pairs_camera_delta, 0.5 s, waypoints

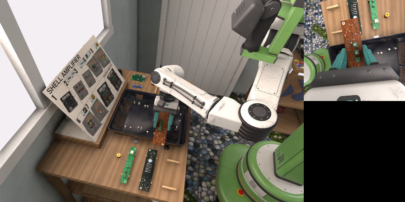R 44 105 824, -15 92 36, -98 -19 10, 49. Base. Camera 778, 7 -69 -72

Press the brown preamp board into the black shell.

position x=-26 y=-53 z=+75 rotation rx=+0.2 ry=+0.1 rz=+0.0 grip=-11 | base forward=+0 left=+0 turn_left=+0.0
